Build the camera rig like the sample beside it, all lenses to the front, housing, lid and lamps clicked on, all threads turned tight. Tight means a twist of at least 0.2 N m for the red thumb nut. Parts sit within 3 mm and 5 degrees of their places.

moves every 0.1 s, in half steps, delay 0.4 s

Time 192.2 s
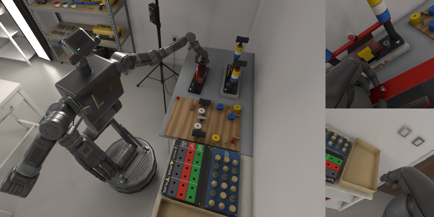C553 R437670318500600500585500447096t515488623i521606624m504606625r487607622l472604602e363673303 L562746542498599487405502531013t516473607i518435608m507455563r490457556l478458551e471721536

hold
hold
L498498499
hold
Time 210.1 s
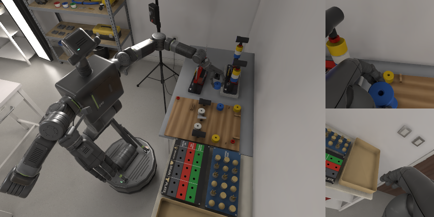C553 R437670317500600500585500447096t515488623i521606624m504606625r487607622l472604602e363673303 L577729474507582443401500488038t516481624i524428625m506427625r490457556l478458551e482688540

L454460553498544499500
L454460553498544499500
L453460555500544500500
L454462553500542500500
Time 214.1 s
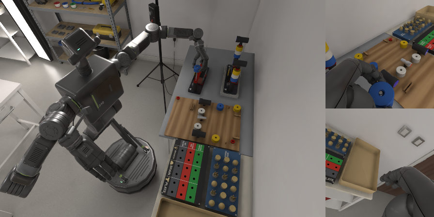C553 R437670318500600500585500447096t515488623i521606624m504606625r487607622l472604602e363673303 L548724507464585461426498567038t516481625i524429626m507428625r490457556l478458551e473678547

L498492499
hold
L498492499
hold
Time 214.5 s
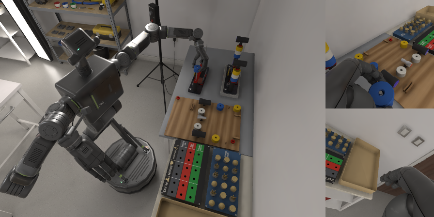C553 R437670317500600500585500447096t515488623i521606624m504606625r487607622l472604602e363673303 L548724507464585462425499567038t517481624i525429626m507428625r490457556l478458551e473678547

hold
hold
L499498497
L502498496
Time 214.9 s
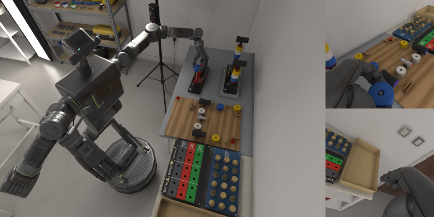C553 R437670318500600500585500447096t515488623i521606624m504606625r487607622l472604602e363673303 L548723507463585462426498567038t516481624i524429626m507427625r490457556l478458551e473678547

Lt503474493i498512497
hold
L499502497
L499506497
L497510496
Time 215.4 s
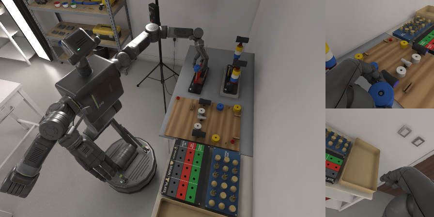C553 R437670318500600500585500447096t515488623i521606624m504606625r487607622l472604602e363673303 L549723507463585462426498567038t516481624i524429626m507427625r490457556l478458551e473678547

L498510499
hold
hold
L499498497
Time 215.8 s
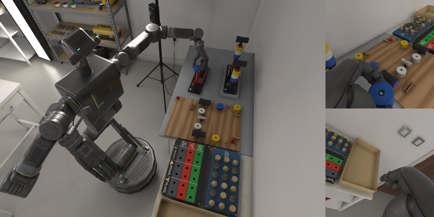C553 R437670318500600500585500447096t515488623i521606624m504606625r487607622l472604602e363673303 L549724507463585462426498567037t517481624i524429626m506428625r490457556l478458551e473679547

Lt500474493m499513496
L499502497
L499518497
L498538499
L498562499
L498576499498500499500
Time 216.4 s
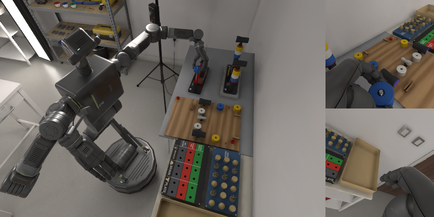C553 R437670318500600500585500447096t515488623i521606624m504606625r487607622l472604602e363673303 L549725507463585462426498567037t517481624i524429626m506428625r490457556l478458551e473679547

L499574497
L499558497
L498538499501498498500
L498524499t500480495i499509498m500510497
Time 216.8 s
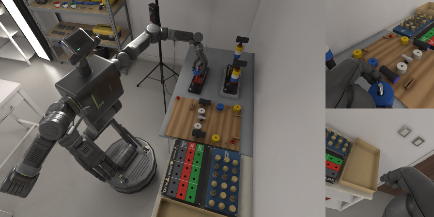C553 R437670318500600500585500447096t515488623i521606624m504606625r487607622l472604602e363673303 L549733507463585462426498567037t516481624i524429625m506428625r490457556l478458551e474680547

Lt500493499i500503499m500503499
Lt500501500i500499500m500499500
Lt500501500i500498500
L499496497t500501500i500498500m500498500
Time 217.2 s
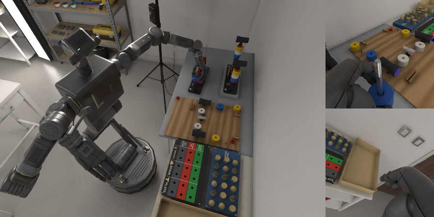C553 R437670318500600500585500447096t515488623i521606624m504606625r487607622l472604602e363673303 L549746507464585461425499567037t516481624i524429625m506428625r490457556l478458551e476684545

Lt500502500i500498500m500498500
Lt500505500i500494500m500494500r500501501l500501501
Lt499508500i499490500m500492500r500501502l500500503
Lt499505500i499492500r500502506l500501504
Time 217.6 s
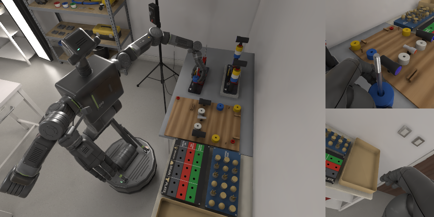C553 R437670318500600500585500447096t515488623i521606624m504606625r487607622l472604602e363673303 L549747507464585461425499566042t516483625i524427625m506426625r490457556l478458551e476684545

Lm501497500r500501504l501503504
L498494499r500503504l501502505
L498478499r500502503
L499454497t499502500i500498500m500497500r500501503
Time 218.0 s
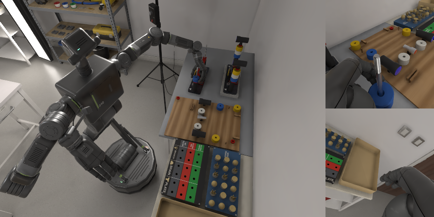C553 R437670318500600500585500447096t515488623i521606624m504606625r487607622l472604602e363673303 L549747507464585461425499566055t516489625i524419626m506419625r490458557l478459553e476684545

L499424497t499503500i500497500l500500502
L499404497m500497500r500499502
L502392496500498500500t500501500
L504396491500494500500l501500500
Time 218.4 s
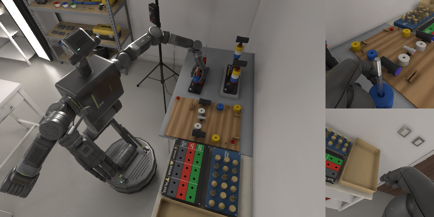C553 R437670318500600500585500447096t515488623i521606624m504606625r487607622l472604602e363673303 L549744507465585461425499566058t515490625i523417625m506417625r490461563l478461558e476683545

L510416485500484500500r500500501
L519442476503476499500
L528472467503466499500e488492507
L534496459502458496500e488492507
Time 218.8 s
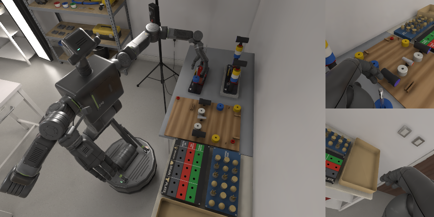C553 R437670318500600500585500447096t515488623i521606624m504606625r487607622l472604602e363673303 L549725507465585461424499565064t515493625i524414625m506414625r490460565l478461560e473678547

L536514455504454497500
L535522457504454500500
L536524455503452499500
L536524453504452497500
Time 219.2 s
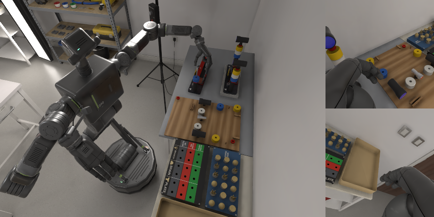C553 R437670318500600500585500447096t515488623i521606624m504606625r487607622l472604602e363673303 L554715501474586456413499549064t515493625i524414625m506414625r490460566l479461560e471675549

L536524451504452497500
L535524452503454499500
L536526453503454499500
L537528456504452500500
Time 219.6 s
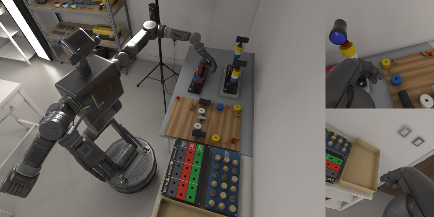C553 R437670318500600500585500447096t515488623i521606624m504606625r487607622l472604602e363673303 L562720492491587452401499517064t515493625i524414625m506414625r490460566l479461560e470675549

L537530456504452500500
L537534456504454500500
L536538458504454500500
L535544457504454500500
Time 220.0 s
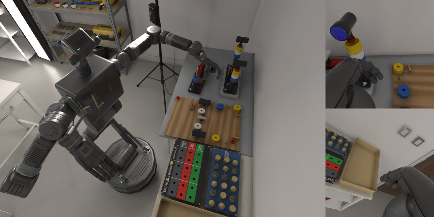C553 R437670317500600500585500447096t515488623i521606624m504606625r487607622l472604602e363673303 L570726483506589454401499485064t515493625i524414625m506414625r490460566l479461560e476681546

L533554460504458500500e544554430
L527566464502464501500
L519580476502474501500
L509590487502486501500
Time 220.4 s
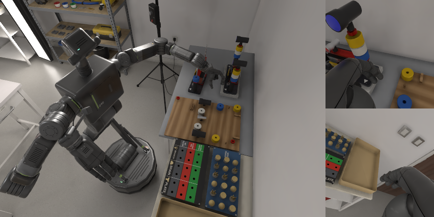C553 R437670317500600500585500447096t515488623i521606624m504606625r487607622l472604602e363673303 L579734474520590461412499453064t515493625i524414625m506414625r490460566l479461560e486696535

L502584496503494499500
L500566500501498498500
L499536502
L497510501
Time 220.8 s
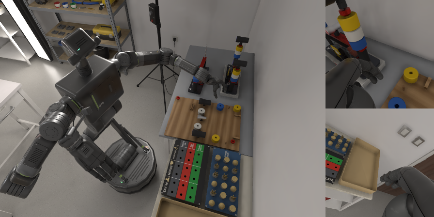C553 R437670317500600500585500447096t515488623i521606624m504606625r487607622l472604602e363673303 L585749467528591468425499434064t515493625i524414625m506414625r490460566l479461560e494707521

hold
hold
hold
hold
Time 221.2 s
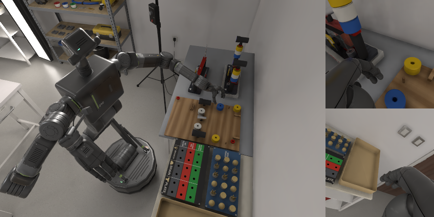C553 R437670317500600500585500447096t515488623i521606624m504606625r487607622l472604602e363673303 L585761467528591469426500433064t515493625i524414625m506414625r490460566l479461560e493713518

L499498502
L498498504
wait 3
L502508496
L506520492
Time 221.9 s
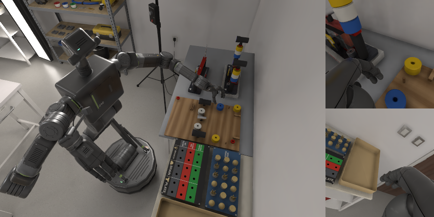C553 R437670317500600500585500447096t515488623i521606624m504606625r487607622l472604602e363673303 L585761468528591469426500433064t515493625i524414625m506414625r490460566l479461560e493712518

L509532487
L511540483
L511540483
L509536487
L507526490
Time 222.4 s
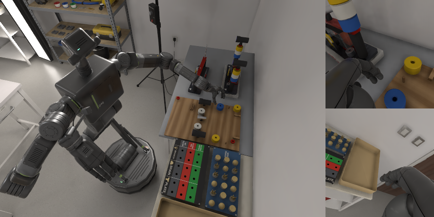C553 R437670317500600500585500447096t515488623i521606624m504606625r487607622l472604602e363673303 L586763467528591469426500433064t515493625i524414625m506414625r490460566l479461560e493714517

L505518494
L502508496
hold
hold
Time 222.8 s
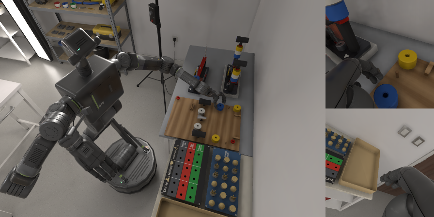C553 R437670317500600500585500447096t515488623i521606624m504606625r487607622l472604602e363673303 L588771464528591469426500433064t515493625i524414625m506414625r490460566l479461560e494718511

Lt500498500i500502500m500503500
Lt500496500i500505500m500505500
Lt500496500m500505500
Lt500496500i500505500m500505500
Lt500496500i500505500m500505500
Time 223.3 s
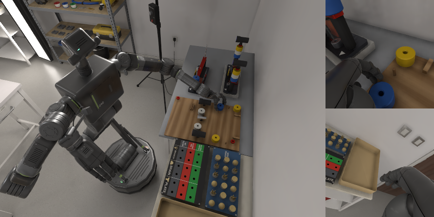C553 R437670317500600500585500447096t515488623i521606624m504606625r487607622l472604602e363673303 L589774463528591469426500433064t515493625i524414625m506414625r490460566l479461560e494719509

Lt500496500i500505500m500505500
Lt500496500i500505500m500505500
Lt500496500i500505500m500505500
Lt500496500i500505500m500505500
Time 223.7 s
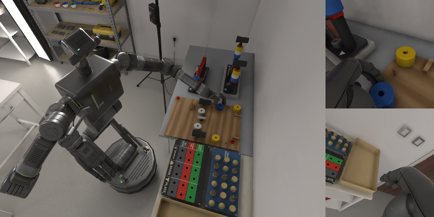C553 R437670317500600500585500447096t515488623i521606624m504606625r487607622l472604602e363673303 L589774463528591469426500433053t515488625i523420625m506420625r490460566l479461560e494719509

Lt500501500i500505500m500501500
Li500505500m500499500
Lt500494499i500502499m500503499
Lt501482498i499505499m500508498r500499498l500500498
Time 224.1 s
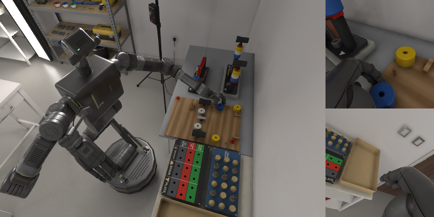C553 R437670317500600500585500447096t515488623i521606624m504606625r487607622l472604602e363673303 L589774463528591469426500433043t515484625i523426625m506426626r490460566l479461560e494719509

Lt502473494i499510497m499512496r500500497l500500497
Lt502473493i499512497m499513496r500500497l501500497
Lt502473493i499514496m499514495r500500497l501499497
Lr500500497
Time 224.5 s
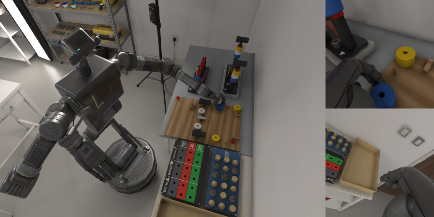C553 R437670317500600500585500447096t515488623i521606624m504606625r487607622l472604602e363673303 L589774463528591469426500433042t515485624i524429625m506427625r490460566l479461560e494719509

Lm500514496r500500497l500500498
Lr500500497l500500498
hold
Li498513497r500499498l500499498
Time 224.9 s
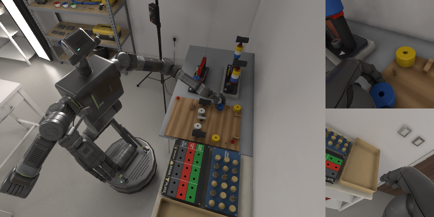C553 R437670317500600500585500447096t515488623i521606624m504606625r487607622l472604602e363673303 L589774463528591469426500433039t516482624i524429625m506427625r490460562l479460556e494719509

hold
L500494500
L499476502t501473493r499499498l500499499e505486507
L497456505500498500500e505476516
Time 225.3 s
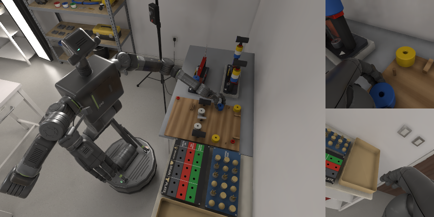C553 R437670317500600500585500447096t515488623i521606624m504606625r487607622l472604602e363673303 L589774463528591469426500433039t516482624i524429625m506428625r490460559l479460553e494719509

L494440521500492500500
L491436540500484500500r500498499l500500499
L488438561500476500500
L486446573499472502500
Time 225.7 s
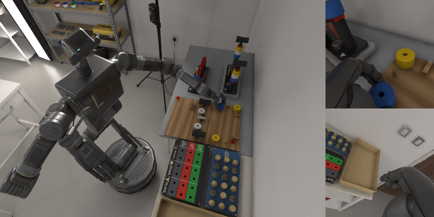C553 R437670317500600500585500447096t515488623i521606624m504606625r487607622l472604602e363673303 L589771463529591469426500433039t516482624i523429625m506428625r490459557l478459552e495718510

L485450580499470502500
L485452580500468500500
L484452581500468500500
L484452581500468500500
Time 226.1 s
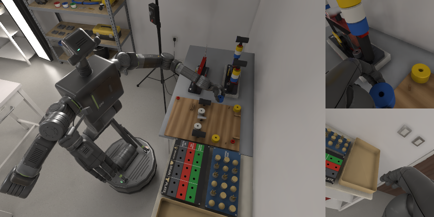C553 R437670317500600500585500447096t515488623i521606624m504606625r487607622l472604602e363673303 L588759472532591473435500424039t515482624i523429625m506428625r490457556l478458551e495713516

L485452580500468500500
L485454580500468500500
L485452580502468501500
L485454580502468501500
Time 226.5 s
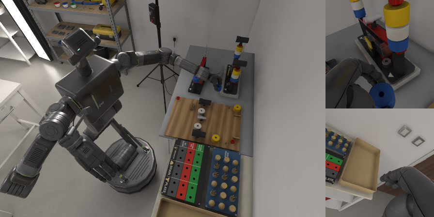C553 R437670317500600500585500447096t515488623i521606624m504606625r487607622l472604602e363673303 L585749490538591480454500411039t515482624i523429625m506428625r490457556l478458551e492707523

L485452580500466500500e493470519
L485452580500466500500
L486452578500468500500
L486454578500468500500
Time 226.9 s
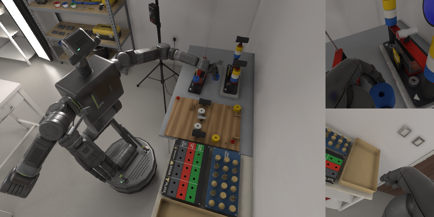C553 R437670317500600500585500447096t515488623i521606624m504606625r487607622l472604602e363673303 L582740507541591490476500403039t515482624i523429625m506428625r490457556l478458551e490702529

L486452578500468500500
L486452578502468501500
L486452578502468501500
L487452581500468500500
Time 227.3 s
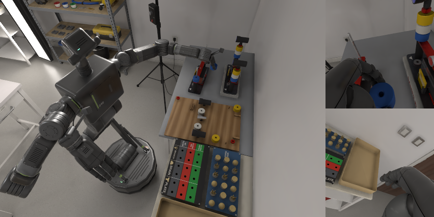C553 R437670317500600500585500447096t515488623i521606624m504606625r487607622l472604602e363673303 L579730524542591499500499400039t515482624i523429625m506428625r490457556l478458551e488697532

L488454579500468500500
L486454578503468499500
L487454576503468499500
L486454578502468501500
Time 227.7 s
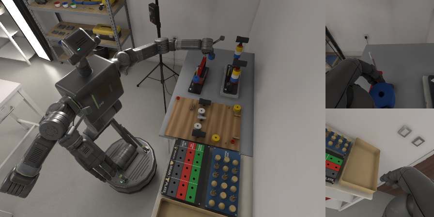C553 R437670317500600500585500447096t515488623i521606624m504606625r487607622l472604602e363673303 L577721542541591510523500403039t515482624i523429625m506428625r490457556l478458551e489694533

L489464568500472500500
L490476557501476498500
L492500538503484499500
L495518520503490499500
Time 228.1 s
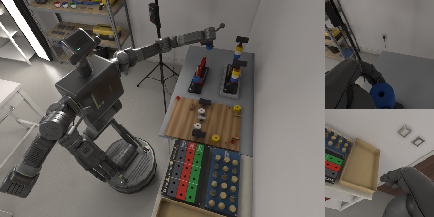C553 R437670318500600500585500447096t515488623i521606624m504606625r487607622l472604602e363673303 L574711559538591519545500411039t515482624i523429625m506428625r490457556l478458551e491691530

L496518507
hold
hold
hold
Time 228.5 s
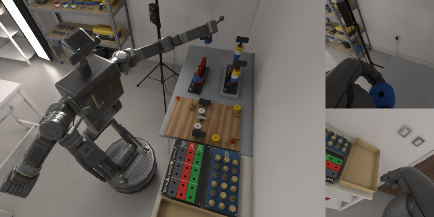C553 R437670317500600500585500447096t515488623i521606624m504606625r487607622l472604602e363673303 L572709570534591524558500419039t515482624i523429625m506428625r490457556l478458551e496687525

hold
hold
hold
L497496496
hold
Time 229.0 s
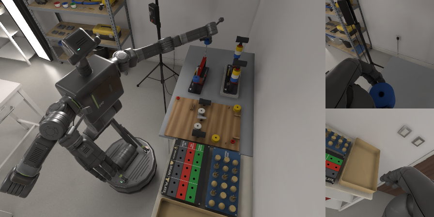C553 R437670317500600500585500447096t515488623i521606624m504606625r487607622l472604602e363673303 L572711571534591525559500419039t515482624i523429625m506428625r490457556l478458551e495688526

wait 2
L497506501499500502500
L495514502500500504500
L496516500t500473493i499513497
L498514499
L499514497
